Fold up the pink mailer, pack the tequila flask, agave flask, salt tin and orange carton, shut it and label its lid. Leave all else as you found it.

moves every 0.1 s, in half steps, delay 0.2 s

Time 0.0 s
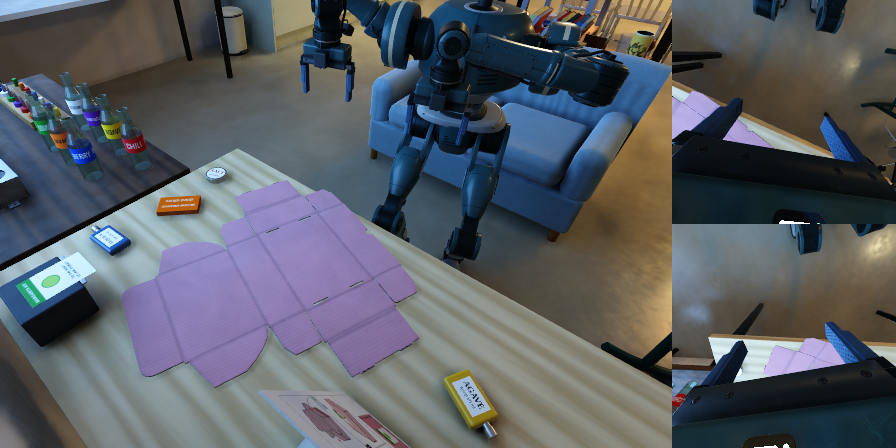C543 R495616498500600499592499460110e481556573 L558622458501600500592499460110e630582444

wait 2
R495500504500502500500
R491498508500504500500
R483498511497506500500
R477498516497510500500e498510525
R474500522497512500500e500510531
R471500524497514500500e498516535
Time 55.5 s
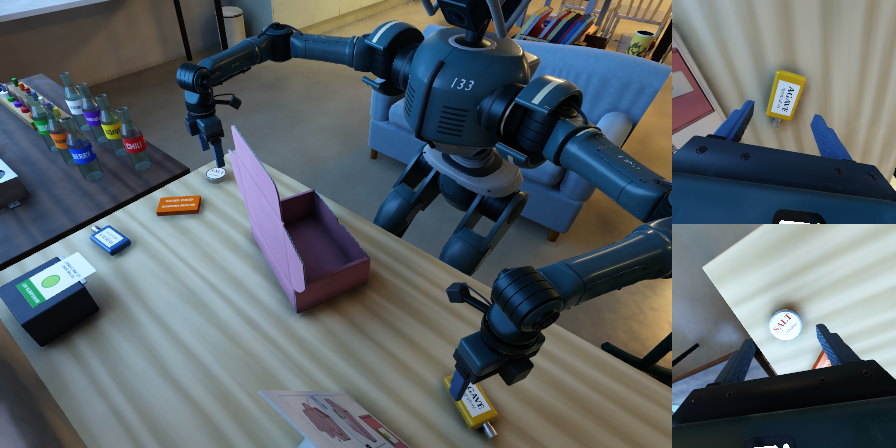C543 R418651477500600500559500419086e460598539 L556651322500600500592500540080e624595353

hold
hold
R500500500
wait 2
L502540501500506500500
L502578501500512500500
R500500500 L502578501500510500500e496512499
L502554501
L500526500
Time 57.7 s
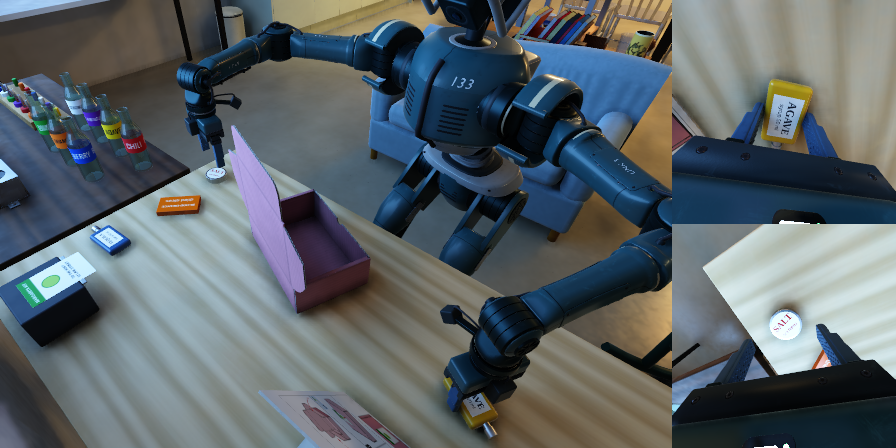C543 R418651477500600500559500419086e460598539 L556666323500600500594500534052e623598353

L500500500500500500492
L497486503
L494458508
L473438527500508500500
L446436557500522500500
L426442579500536500500
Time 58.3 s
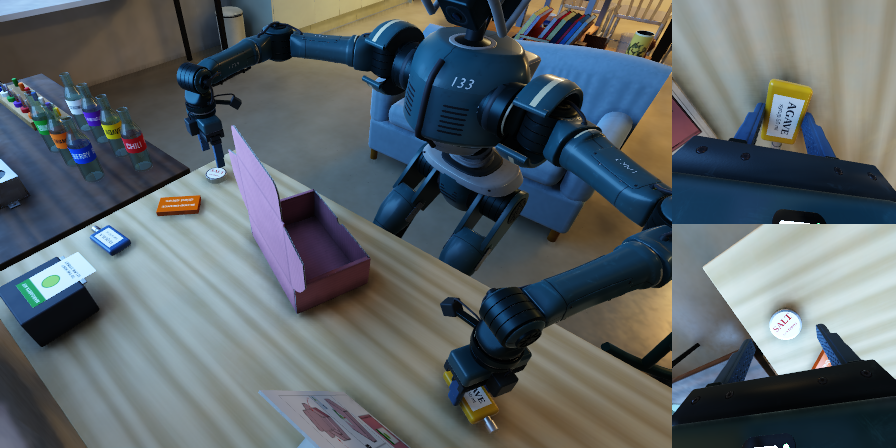C543 R418651477500600500559500419086e460598539 L555660324500600500594500534052e624597353

L420452589500550500500e442476492
L414458593500558500500e431476493
L414462593501560498500e421480495
L413468594503558500500e415478500
L411474593502560501500
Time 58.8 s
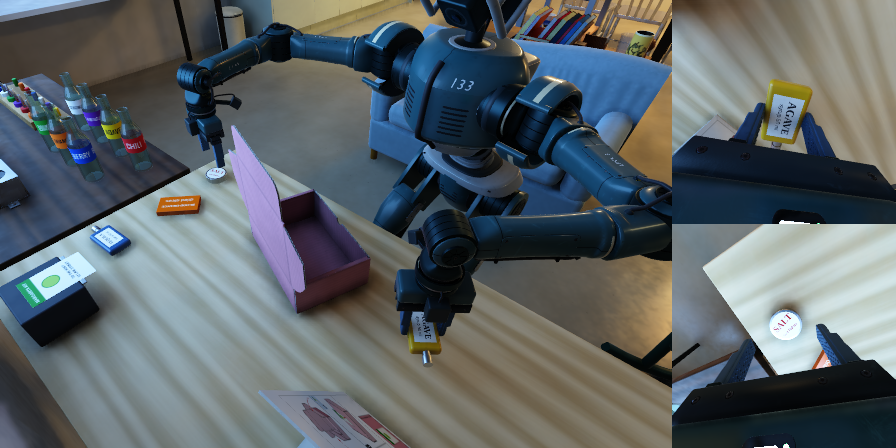C543 R418651477500600500559500419086e460598539 L532646349501600499599499486052e607591351

L409478593502562501500
L409482593502562501500
L407488592500562500500
L405494591500564500500
L408510585500558503500e401500543
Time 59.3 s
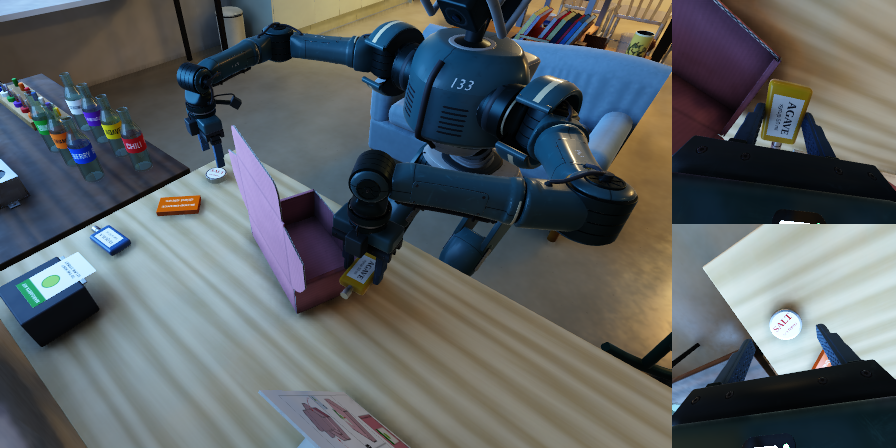C543 R418651477500600500559500419086e460598539 L510640372501600500579500439052e586588353

L418534575500544503500e412510544
L440566554500528500500
L473600524500512500500
L495604503
L503586497
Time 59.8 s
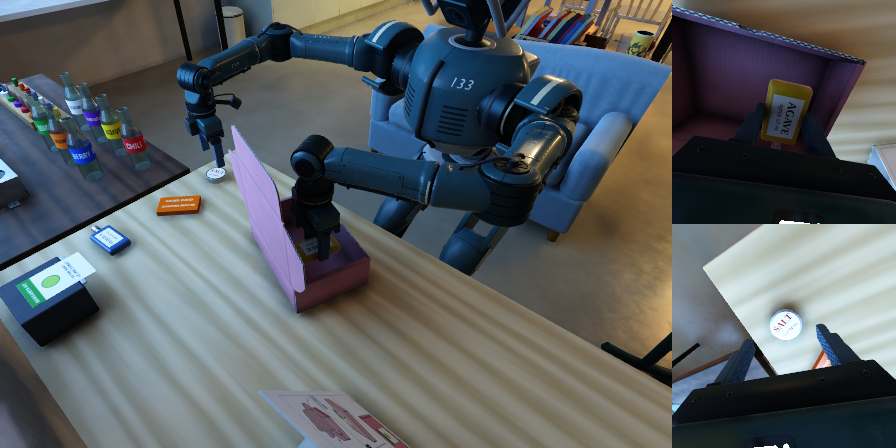C543 R418651477500600500559500419086e460598539 L490650391501600500547499412052e560590365

L501552498
L501522498
hold
hold
L501502498500500500533
